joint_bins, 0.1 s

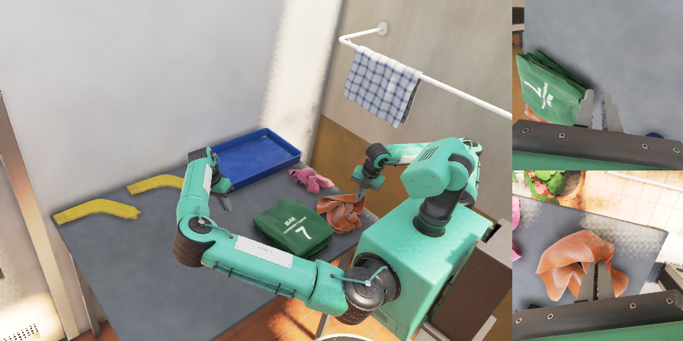R joints 80 74 -80 137 -95 89 -46, 404 -303 85, 8 2 -100, -94 -34 -8, 3. L joints 105 39 -107 82 -52 86 -36, 615 197 147, -30 -30 -91, 91 20 -37, 12. Torso joints 535. Base. Camera -153 866 1100, 55 -57 -61, -67 -74 9

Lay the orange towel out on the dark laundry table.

130 126 129 126 132 132 128 0 128 128 128 128 128 128 128 28 128 128 128 128
